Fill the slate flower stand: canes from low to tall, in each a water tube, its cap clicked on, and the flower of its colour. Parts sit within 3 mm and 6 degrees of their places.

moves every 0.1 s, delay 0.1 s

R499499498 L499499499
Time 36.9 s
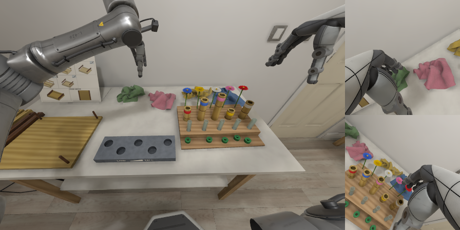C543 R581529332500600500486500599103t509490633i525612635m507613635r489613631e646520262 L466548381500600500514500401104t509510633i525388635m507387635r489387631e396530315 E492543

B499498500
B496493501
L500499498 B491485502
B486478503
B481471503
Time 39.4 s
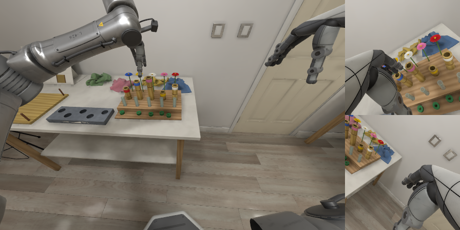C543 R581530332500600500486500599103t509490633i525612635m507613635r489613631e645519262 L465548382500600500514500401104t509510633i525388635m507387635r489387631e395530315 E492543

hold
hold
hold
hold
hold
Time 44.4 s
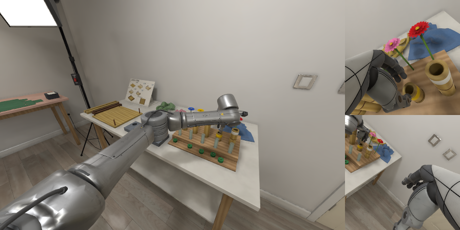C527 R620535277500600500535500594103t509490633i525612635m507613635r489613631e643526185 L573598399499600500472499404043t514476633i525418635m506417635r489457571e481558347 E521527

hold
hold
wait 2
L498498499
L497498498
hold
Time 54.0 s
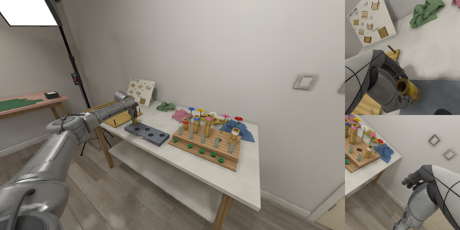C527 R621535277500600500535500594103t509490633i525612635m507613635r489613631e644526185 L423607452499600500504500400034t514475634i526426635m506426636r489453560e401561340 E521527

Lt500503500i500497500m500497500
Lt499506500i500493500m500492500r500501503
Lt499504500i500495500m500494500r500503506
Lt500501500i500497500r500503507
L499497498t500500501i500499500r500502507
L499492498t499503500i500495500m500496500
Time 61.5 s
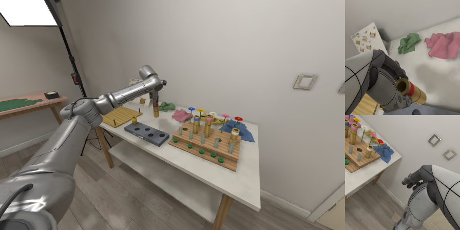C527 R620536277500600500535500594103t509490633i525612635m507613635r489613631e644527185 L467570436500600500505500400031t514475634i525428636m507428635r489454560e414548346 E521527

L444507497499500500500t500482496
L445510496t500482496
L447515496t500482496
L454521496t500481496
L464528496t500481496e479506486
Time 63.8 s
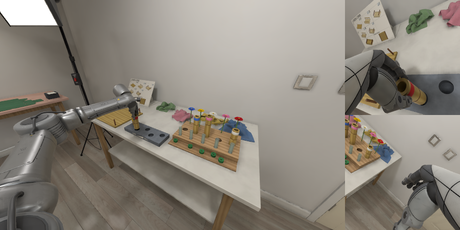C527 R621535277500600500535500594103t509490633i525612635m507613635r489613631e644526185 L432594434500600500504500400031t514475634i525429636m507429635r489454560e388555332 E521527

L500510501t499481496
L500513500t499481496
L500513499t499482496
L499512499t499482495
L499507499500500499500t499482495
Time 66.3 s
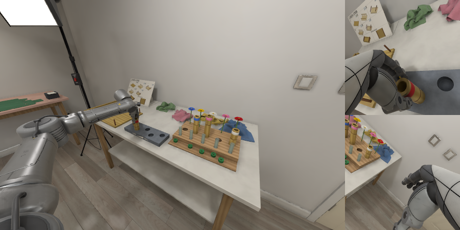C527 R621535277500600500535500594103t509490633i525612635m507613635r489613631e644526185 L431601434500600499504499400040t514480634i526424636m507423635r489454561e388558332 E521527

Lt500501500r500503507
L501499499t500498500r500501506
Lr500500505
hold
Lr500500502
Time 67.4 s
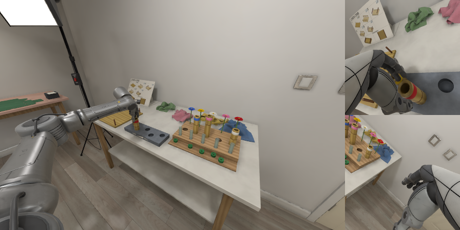C527 R621535277500600500535500594103t509490633i525612635m507613635r489613631e644526185 L432596434500600499504499400052t513483634i526415636m507415636r489456571e388557332 E521527

L523475487e504489503
L535479481
L543483477
L547487476499501500500
L548490476
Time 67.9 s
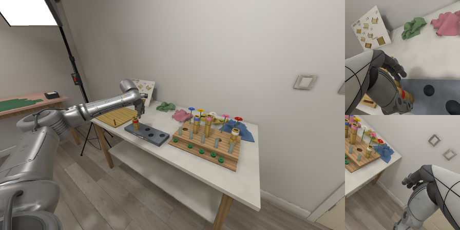C527 R621535277500600500535500594103t509490633i525612635m507613635r489613631e644526185 L448585426500600500504500400052t513483634i526415636m507414636r489456571e390552333 E521527

L548491476500501500500
L549493476e520500513
L549493476
L550494477499501500500
L550495478
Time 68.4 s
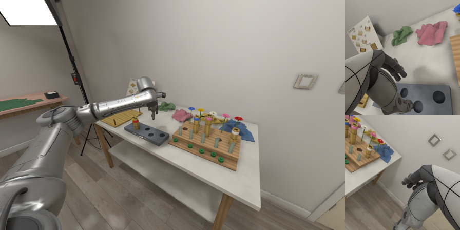C527 R621535277500600500535500594103t509490633i525612635m507613635r489613631e644526185 L473581414500600500503500400052t513483634i526415636m507414636r489456571e399552340 E521527

L550496478
L550496479500501500500
L550496480e537499515
L550497481e539498514
L550497481500501499500e541500512
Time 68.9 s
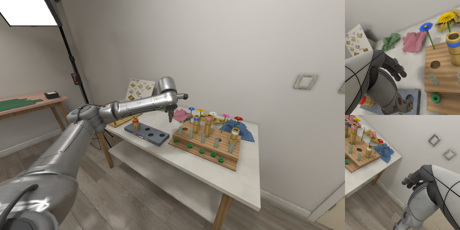C527 R620535277500600500535500594103t509490633i525612635m507613635r489613631e644526185 L500580404500600500502500400052t513483634i526415636m507414636r489456571e417553347 E521527

L551499481e544503511
L551498483e546500509
L551499484500501500500e547499507
L551498485e548498505
L552500485e550499502
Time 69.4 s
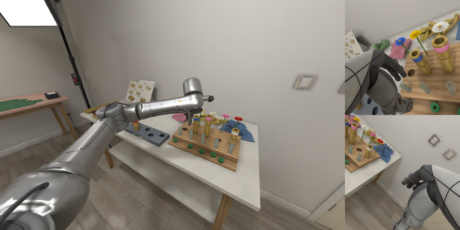C527 R620535277500600500535500594103t509490633i525612635m507613635r489613631e644526185 L527579395500600499500499400052t513483634i526415636m507414636r489456571e439553352 E521527

L551500487e550499499
L551501488e550497496
L552501489501501499500
L552501491
L552503493501501500500
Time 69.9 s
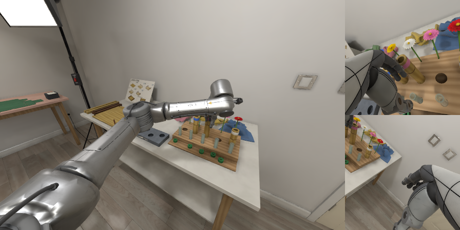C527 R620535277500600500535500594103t509490633i525612635m507613635r489613631e644526185 L557580389500600499499499400052t513483634i526415636m507414636r489456571e470551350 E521527

L552504495
L553505497501501499500
L550507499
L545507502
L535507503
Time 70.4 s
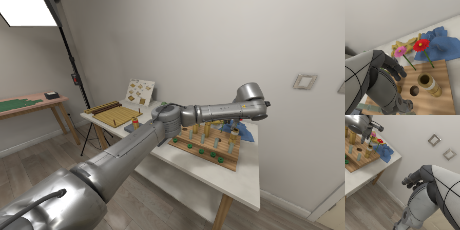C527 R620535277500600500535500594103t509490633i525612635m507613635r489613631e643526185 L582583388499600499498499400053t513483634i526415636m507414636r489456571e493550341 E521527

L523507504
L511505503
hold
hold
hold
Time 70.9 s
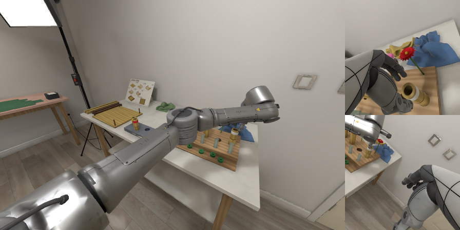C527 R620535277500600500535500594103t509490633i525612635m507613635r489613631e643525185 L591586389499600500498500400053t513483634i526415636m507414636r489456571e507549333 E521527

hold
hold
hold
L497499500
hold
L497499499
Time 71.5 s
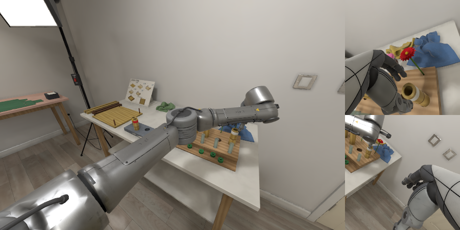C527 R620535277500600500535500594103t509490633i525612635m507613635r489613631e643526185 L591586389500600500498500400053t513483634i526415636m507414636r489456571e506550333 E521527

hold
hold
L498503499t500497500i500502500m500502500
L498507500t501494500i500505500m500505500e501502499
L498514500i500505500m500505500
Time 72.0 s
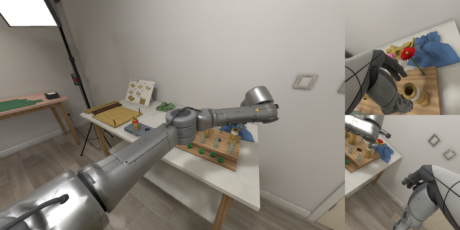C527 R620535277500600500535500594103t509490633i525612635m507613635r489613631e643526185 L591587389500600500498500400050t513482634i526416636m507416636r489456571e506550334 E521527

L498518500t501496500i500505500m500505500
L499516499t501496500i500506500m500505500
L499510499i500505500m500505500
L498504499t501496500i500506500m500505500
L498501498t501496500i500506500m500505500
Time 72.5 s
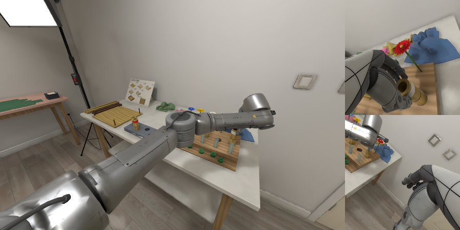C527 R620535277500600500535500594103t509490633i525612635m507613635r489613631e643526185 L591594390500600500498500400035t514475634i526425636m507424636r489456571e505554334 E521527

Lt500501500i500501500m500505500
Lt500496499i499503499m500502499
Lt501488497i499505498m500504498r500500498
Lt502481496i499508498m500506497r500500497
Lt501486497i499506498m500505498r500500497
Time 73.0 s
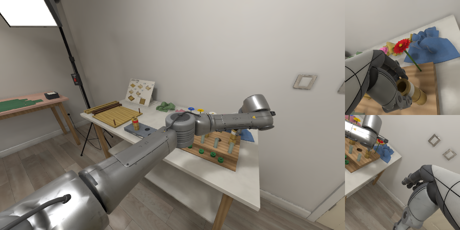C527 R620535277500600500535500594103t509490633i525612635m507613635r489613631e643526185 L591594390500600500498500400032t514475634i526427635m507427635r489456571e505554334 E521527

Lt501487497i499507498r500500497
Lt501488497r500500497
Lt501488497r500500497
L498498500t501488498r500499497
L498492499t501487498i499507499r500499497
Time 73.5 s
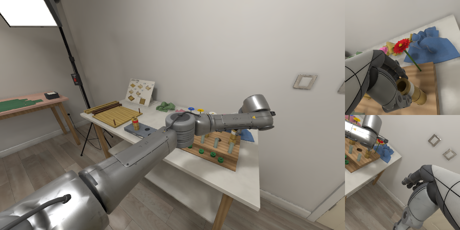C527 R620535277500600500535500594103t509490633i525612635m507613635r489613631e643526185 L591594389500600500498500400031t515474634i526427635m507427635r489456565e505554334 E521527

L498484499t501487498r500499497
L497471498t501487497r500499497
L494460499t501487497
L485453499t501485497i499508498m500506498r500499499e491473505
L475451500t501484496i499509498m500507498
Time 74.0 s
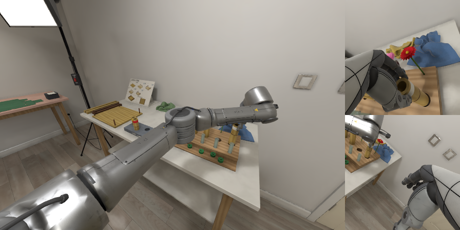C527 R620535277500600500535500594103t509490633i525612635m507613635r489613631e643526185 L590584390500600500498500400031t515474634i526427636m507427635r489454561e505548334 E521527

L464454504t501482495i499510497m500508497
L457460507t501482495
L453466510t501482495
L450470511t501482495
L448474512t501482496e457490514
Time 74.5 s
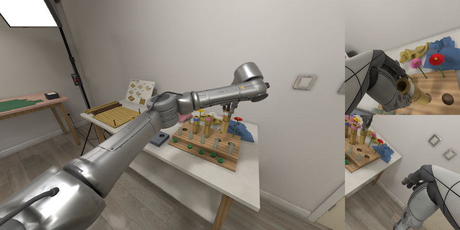C527 R620536277500600500535500594103t509490633i525612635m507613635r489613631e644526185 L573563392501600501498501400030t515473634i526427635m507427635r489454560e488539343 E521527

L447477514499501500500t501482496e458491513
L446481515t501482496e457494511
L445483516t501482496e458495509
L445486516t501482495
L444487516t501482495
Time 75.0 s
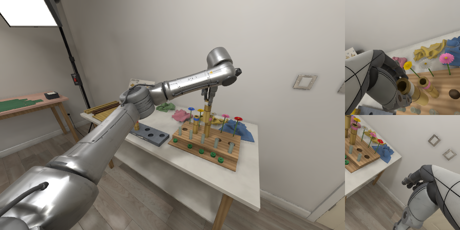C527 R620535277500600500535500594103t509490633i525612635m507613635r489613631e644526185 L546552400501600500497500400030t515474634i526427635m507427635r489454560e465535350 E521527

L444490517t501482495
L444491517500500501500t501482496
L445494518500501501500t501482496e460499499
L445495518t501482496
L444498518t501482495
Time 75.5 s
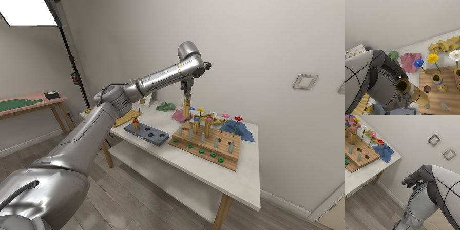C527 R620535277500600500535500594103t509490633i525612635m507613635r489613631e644526185 L515547410500600501496501400030t515474634i526427635m507427635r489454560e437535351 E521527

L444500518t501482495m499508498
L445503519t501482495
L445505519t501482496
L446509518t501482495e468505492
L446511518t501482495e468505490
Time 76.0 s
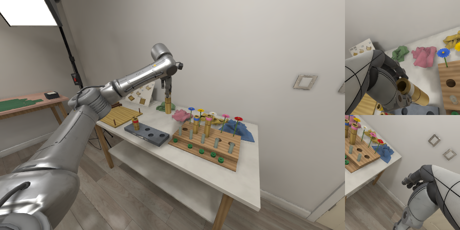C527 R621535277500600500535500594103t509490633i525612635m507613635r489613631e644526185 L490548419500600500496500400030t515473634i526427635m506427635r489454560e422538348 E521527

L447515518t501482495
L449520518500500500500t501482495
L452527517t501482495
L457533515t501482495
L465540512t501482495
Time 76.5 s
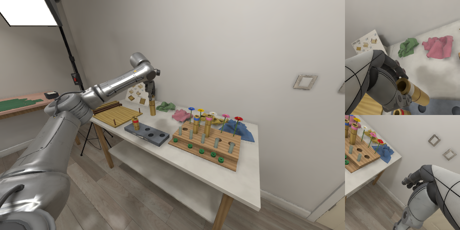C527 R621535277500600500535500594103t509490633i525612635m507613635r489613631e644526185 L463557429500600500496500400030t515473634i526427635m506427635r489454560e407542343 E521527

L473546508t501482495
L484549504501501500500t501482495e484520492
L493546501t501482495
L499535499t501482495
L500522499t500482495
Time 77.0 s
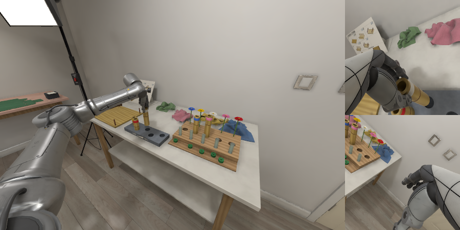C527 R621535277500600500535500594103t509490633i525612635m507613635r489613631e644526185 L452581433500600500495500400030t515473634i526427635m506427635r489454560e397552338 E521527

L500510499t500482495
Lt500482495
Lt500482495m500508497
Lt500482495
Lt500482495
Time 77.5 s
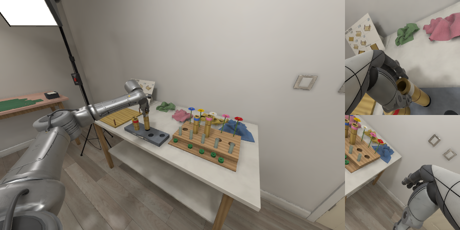C527 R621535277500600500535500594103t509490633i525612635m507613635r489613631e644526185 L451588433500600500495500400030t515473634i526427635m506427635r489454560e396555338 E521527

Lt500482495
L501498499t500482496
L501498498t500482496
Lt500482495
Lt500482495
Lt500482495
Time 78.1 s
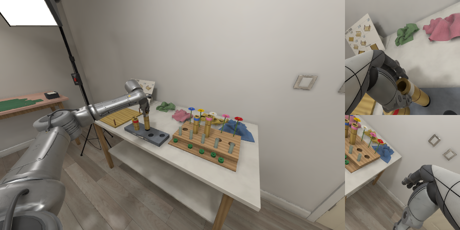C527 R621535277500600500535500594103t509490633i525612635m507613635r489613631e644526185 L452587433500600500495500400030t515474634i526427635m506427635r489454560e397555338 E521527

Lt500482495
L500501500t500482495
L500505500t500482495
L500510499t500482496
L499513499t500482496
L499513499t500482496
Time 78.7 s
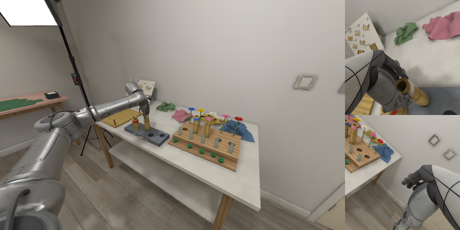C527 R621535277500600500535500594103t509490633i525612635m507613635r489613631e644526185 L452591433500600500495500400030t515474634i526427635m506427635r489454560e396557338 E521527

L500511499t500482495
L500507499500500500500t500482495
Lt500482495
Lt500482495
Lt500482496
Lt500482496
Lt500491498i499505499m500504499
Lt500500499i500499500m500501500
L500499499t500501500m500499500
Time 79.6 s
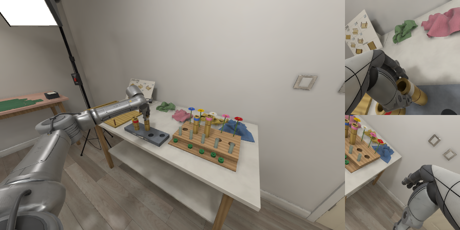C527 R621535277500600500535500594103t509490633i525612635m507613635r489613631e644526185 L452595433500600500495500400031t515474634i526427635m506427635r489454560e396559338 E521527

Li500499500
Li500499500m500499500
Lt500501500i500499500m500499500
Lt499504500i500495500m500494500
Lt499505500i500494500m500493500r500502505
Lt500503500m500495500r500503507
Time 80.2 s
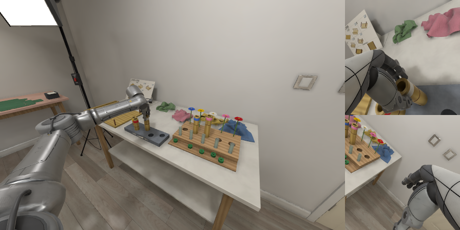C527 R621535277500600500535500594103t509490633i525612635m507613635r489613631e644526185 L452595433500600500495500400042t514479634i526421635m507421635r489455562e396559338 E521527

Lm500499500r500502507
L499495499t500501500i499498500m500498500r500500506
L499489499t499504500i499496500m500496500r500500504
L500482499
L503477498
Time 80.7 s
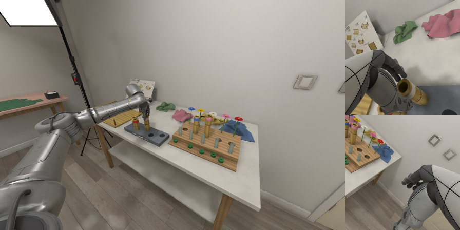C527 R621535277500600500535500594103t509490633i525612635m507613635r489613631e644526185 L452591433500600500495500400051t513483634i525416635m507416635r489457571e397557338 E521527

L511475497
L525475494
Re499498499 L538479492e524491513
L548484491500501501500
L552489491
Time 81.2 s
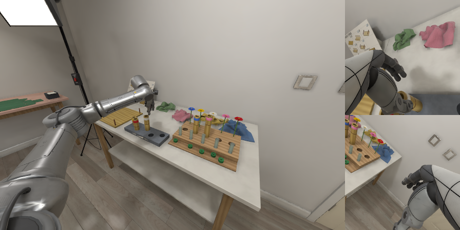C527 R621535277500600500535500594103t509490633i525612635m507613635r489613631e644526185 L464581431500600500495500400052t513484634i525415635m507415635r489457571e402553341 E521527

L553494492500501500500
L552496492500501499500
L553497492500502499500
L553498491500502500500e539499512
L554499491e541498511
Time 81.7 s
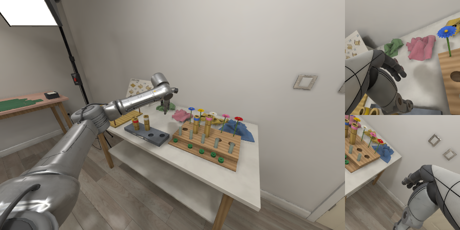C527 R621535277500600500535500594103t509490633i525612635m507613635r489613631e644526185 L492578427500600500492500400052t513484634i525415635m507415635r489457571e420553348 E521527

L553500492500501500500e543499509
L553501492e543500508
L552500492500502499500
L552500491
L550501491
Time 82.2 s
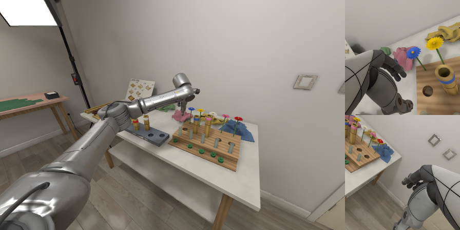C527 R620535277500600500535500594103t509490633i525612635m507613635r489613631e644526185 L520579423500600499490499400052t513484634i525415635m507415635r489457571e441552352 E521527

L547500492
L536501493
L524502495
L511502497
hold
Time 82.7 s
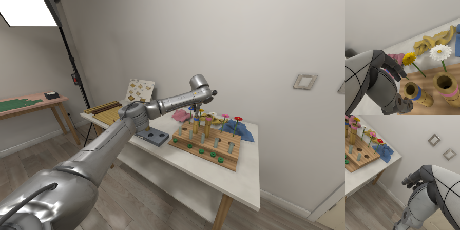C527 R620535277500600500535500594103t509490633i525612635m507613635r489613631e643526185 L539580420500600499490499401052t513484634i525415635m507415635r489457571e460552352 E521527

L499499499
hold
hold
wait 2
L497499500
hold
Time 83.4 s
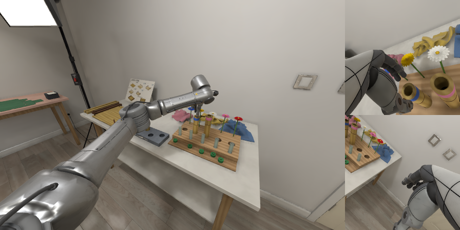C527 R620535277500600500535500594103t509490633i525612635m507613635r489613631e644526185 L540580420500600500490500401052t513484634i525415635m507415635r489457571e461552352 E521527

hold
hold
L499503499t501495500i500503500m500504500
L499507499t501494500i500505500m500505500
L499514499m500505500
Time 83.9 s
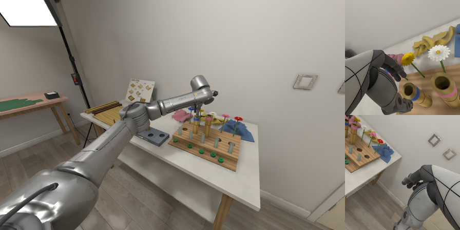C527 R620535277500600500535500594103t509490633i525612635m507613635r489613631e644526185 L540581420500600500490500401048t513481634i525417635m507417635r489457571e461553352 E521527

L498518499t501496500i500505500m500505500e498508500
L498517499500501500500t501496500i500505500m500505500
L498510499i500505500m500505500
L499504499t501497500i500505500m500505500
Lt501496500i500505500m500505500
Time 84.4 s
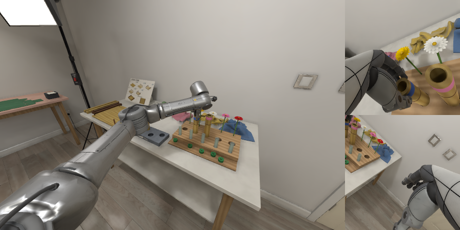C527 R620535277500600500535500594103t509490633i525612635m507613635r489613631e643525184 L540587420500600500489500401034t514475634i525425636m506425635r489457571e460555352 E521527

Lt500501500i501500500m500505500
Lt500496499i500502499m500502499
Lt501488498i499505499m500504498r500499498
Lt502480495i499509498m500506497r500500497
Lt502481495m500508497r500500497
Lt501481495i499511497m500509496r500500497
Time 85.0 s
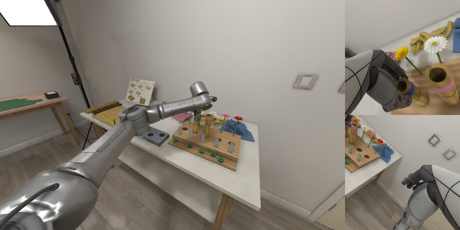C527 R620535277500600500535500594103t509490633i525612635m507613635r489613631e643525184 L540588420500600500489500401030t515473634i526427636m507427635r489456569e460556352 E521527

Lt501482496m500510497r500500497
Lt501482496r500500497
L499498499t501482495m499509497r500499497
L499493499t501481495r500499497
L498485499t501481495r500499497
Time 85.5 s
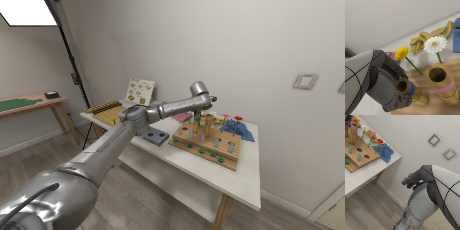C527 R620535277500600500535500594103t509490633i525612635m507613635r489613631e643525184 L540587420500600500489500401030t515474634i526427635m507428635r489456564e460556352 E521527

L497473499t501481495r500499497
L495463500t501481495
L487458500t501481495r500499499
L476458500t501481495
L463462500t501481495
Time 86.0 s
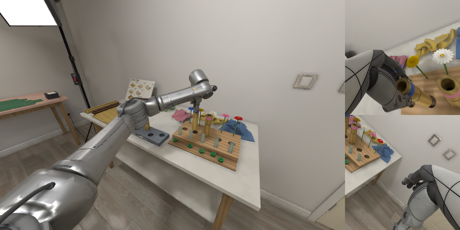C527 R620535277500600500535500594103t509490633i525612635m507613635r489613631e643525185 L536572421500600500489500401030t515474634i526427635m506428635r489454560e459549352 E521527

L455467500t501481495e468484501
L450474500t501481495e460487499
L447479499500501500500t501481495
L446484498t501481495
L445486497t501481495
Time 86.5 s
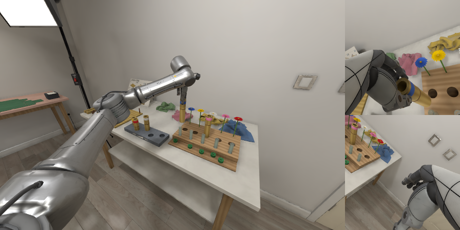C527 R620536277500600500535500594103t509490633i525612635m507613635r489613631e644526185 L510557420500600501488501401030t515474634i526427635m506428635r489454560e436542351 E521527

L444491496t501481495m500508497
L443494496499501500500t501481495
L443500496t501481495
L444504495t501481495e455502484
L446511494t501481495
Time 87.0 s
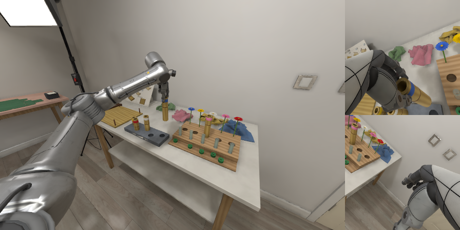C527 R620535277500600500535500594103t509490633i525612635m507613635r489613631e644526185 L484556419500600500487501401030t515474634i526427635m506428635r489454560e417543347 E521527

L448517494t501481495
L455527494t501481495
L464534494499501501500t501481495
L478540494t501481495
L490540495500500500500t501481495
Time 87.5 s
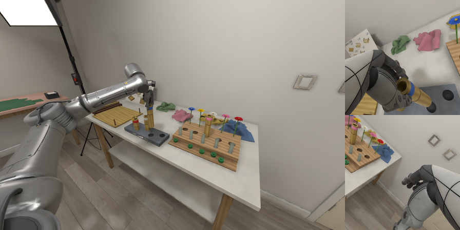C527 R621535277500600500535500594103t509490633i525612635m507613635r489613631e644526185 L461571416499600500486500401030t515474634i526427635m506428635r489454560e393549335 E521527

L497532496t501481495
L500520498t501481495
L500508499t501481495
L500502499t501481495
Lt501481495
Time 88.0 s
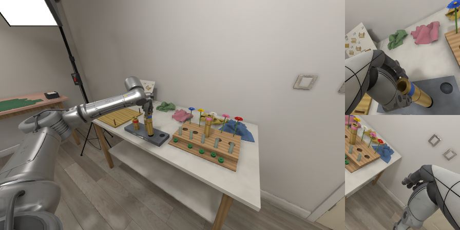C527 R621535277500600500535500594103t509490633i525612635m507613635r489613631e644526185 L461581415500600500487500401030t515474634i526427635m506428635r489454560e391553334 E521527

Lt500481495
Lt500481495
Lt500481495
L500498498t500481495
L501498498t500481495
Lt500481495
